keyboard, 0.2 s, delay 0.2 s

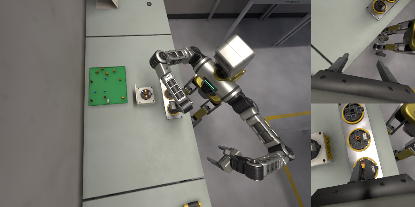R 221 885 334, -6 91 42, 99 0 13, 11. L 404 776 12, -27 91 32, 77 0 64, 84. Base. Camera 953, 10 93 34, 99 -10 0

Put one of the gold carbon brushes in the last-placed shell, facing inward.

R> f10 s1 x11
